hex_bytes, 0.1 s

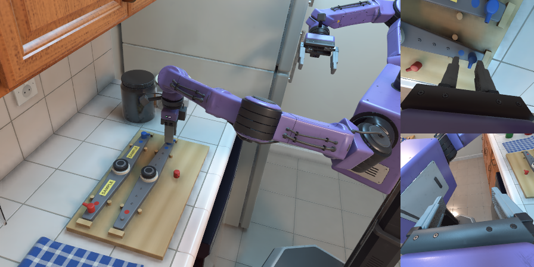R 417 430 977, -17 44 -88, -98 1 19, 94. L -50 663 864, -2 100 1, 16 0 99, 34. Camera 742, 5 60 80, 100 -8 0

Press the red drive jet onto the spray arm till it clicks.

8008008008008008000007E67807B17DE84A6079BB
